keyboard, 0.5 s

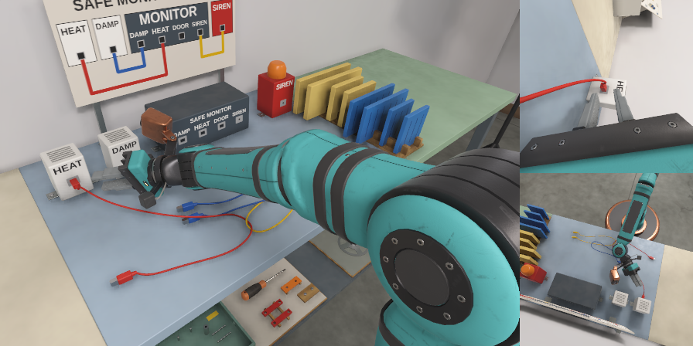R -322 507 597, -97 26 6, -26 -94 -24, 27. Camera 579, 2 62 78, 100 -4 0

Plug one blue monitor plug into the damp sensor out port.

> d41 r12 i14 q14 l3
